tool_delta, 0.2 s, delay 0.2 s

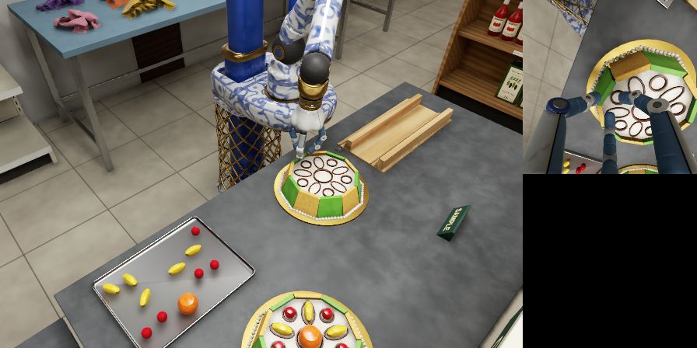R 124 728 868, -3 100 -1, 67 2 -74, 31, tips 0 -24 147, 20 12 146, -20 11 146. Base. Camera 1675, 1 69 73, 100 -1 0

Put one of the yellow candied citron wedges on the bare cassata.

R554548480499503506502t500500500i501501500m499501500 B500500500
